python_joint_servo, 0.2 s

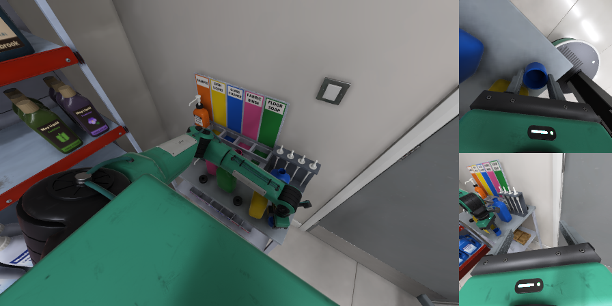R joints 106 125 -138 134 -34 16 -93, 367 -384 253, 79 54 -30, 56 -83 -1, 100. L joints 60 20 -99 106 57 -80 30, 409 2 33, 0 0 -100, -88 -48 0, 49. Torso joints 712. Base. Camera 118 40 739, 54 35 -76, 55 -84 0
right.servo_j([1.843, 2.183, -2.409, 2.337, -0.589, 0.277, -1.627])
right.gripper.move(0.100)
left.servo_j([1.042, 0.344, -1.735, 1.845, 0.989, -1.399, 0.526])
left.gripper.move(0.049)
torso.move(0.712)
base.move(0.000, 0.000, 0.000)

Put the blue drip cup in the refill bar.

left.servo_j([1.078, 0.353, -1.702, 1.901, 1.030, -1.450, 0.544])
left.gripper.move(0.046)
